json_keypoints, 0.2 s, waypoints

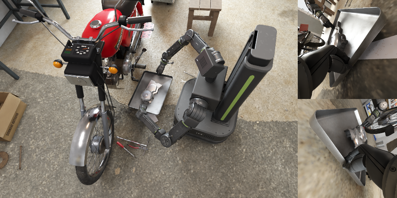R 492 -282 58, 29 0 -96, 1 100 0, 0, tips 13 34 104, 20 42 106, 5 43 105, -9 36 47, -19 35 43. L 497 133 59, 29 0 -96, 1 100 0, 0, tips 13 -34 103, 20 -43 105, 5 -43 105, -8 -36 47, -19 -35 42. Base. Camera 98 715 1551, 23 -42 -88, -93 -36 -7
{"right": {"points": [457.0, -281.8, 172.8, 492.1, -291.7, 58.0, 492.2, -271.7, 58.1], "thumb": [12.6, 33.8, 103.8], "index": [20.2, 42.5, 105.6], "middle": [5.3, 42.8, 105.0], "ring": [-8.9, 35.7, 46.9], "little": [-18.5, 35.0, 42.6]}, "left": {"points": [461.4, 133.4, 173.2, 496.8, 143.1, 58.5, 496.7, 123.1, 58.5], "thumb": [12.9, -34.2, 103.5], "index": [19.5, -43.1, 105.0], "middle": [5.3, -43.1, 105.0], "ring": [-8.1, -36.2, 46.8], "little": [-18.5, -34.9, 42.5]}, "base": [0.0, 0.0, 0.000]}

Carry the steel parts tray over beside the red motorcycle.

{"right": {"points": [457.4, -345.9, 161.7, 492.3, -356.7, 47.0, 492.7, -336.7, 47.0], "thumb": [20.7, 77.0, 68.8], "index": [12.0, 17.7, 90.4], "middle": [2.2, 17.9, 85.1], "ring": [-9.1, 36.0, 46.9], "little": [-18.2, 35.0, 42.5]}, "left": {"points": [458.5, 69.4, 162.8, 494.4, 79.0, 48.2, 494.2, 59.0, 48.3], "thumb": [18.9, -75.2, 70.5], "index": [13.5, -20.1, 90.9], "middle": [2.3, -19.0, 85.0], "ring": [-8.3, -34.6, 47.4], "little": [-18.3, -34.9, 42.4]}, "base": [0.6, 0.0, -0.001]}
